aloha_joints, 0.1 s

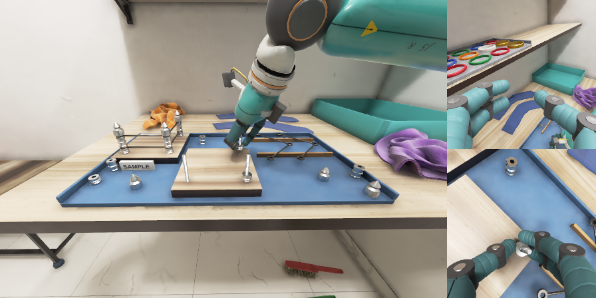R joints 79 46 -60 117 -135 83 -56, 510 -41 57, 46 19 -86, 71 -67 23, 7, tips 0 -15 145, 12 5 145, -12 14 147. L joints 83 77 -10 127 -97 59 -69, 483 113 499, 68 -70 -23, -73 -66 -19, 29, tips 0 24 145, 12 -23 147, -12 -23 147. Torso joints 422. Base. Head -1 28. Camera 193 -1 203, 89 -1 -46, -1 -100 0
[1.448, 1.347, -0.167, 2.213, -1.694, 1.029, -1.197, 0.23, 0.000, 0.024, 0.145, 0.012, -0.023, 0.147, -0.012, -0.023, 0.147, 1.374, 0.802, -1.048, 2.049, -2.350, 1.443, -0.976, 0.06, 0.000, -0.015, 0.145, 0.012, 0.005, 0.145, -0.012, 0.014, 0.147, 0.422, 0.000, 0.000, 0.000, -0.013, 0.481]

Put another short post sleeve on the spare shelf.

[1.448, 1.347, -0.167, 2.213, -1.694, 1.029, -1.197, 0.23, 0.000, 0.023, 0.146, 0.012, -0.023, 0.146, -0.012, -0.023, 0.146, 1.361, 0.798, -1.058, 2.042, -2.368, 1.430, -0.976, 0.00, 0.000, -0.011, 0.144, 0.012, 0.004, 0.145, -0.012, 0.010, 0.145, 0.422, 0.000, 0.000, 0.000, -0.012, 0.479]
